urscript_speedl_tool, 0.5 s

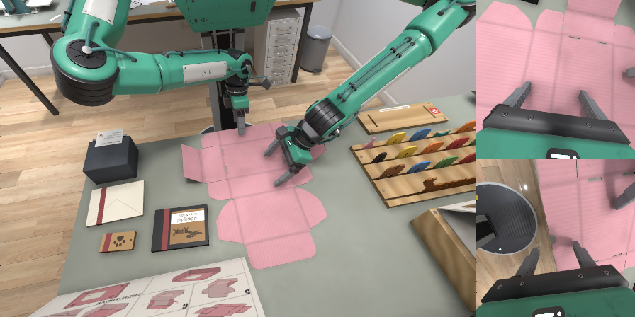R -6 559 558, 2 98 -20, 20 -20 -96, 70. L 95 562 381, -51 85 -10, -19 0 98, 100. Base. Camera 579, -1 80 59, 100 2 0

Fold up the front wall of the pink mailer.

speedl(in_tool([0.001, -0.006, 0.019, 0.00, 0.00, 0.00]), a=5) # right
rq_move(93) # right
speedl(in_tool([-0.017, 0.029, -0.011, 0.00, 0.00, 0.00]), a=5) # left
rq_move(23) # left
set_base([0.000, 0.000, 0.000])
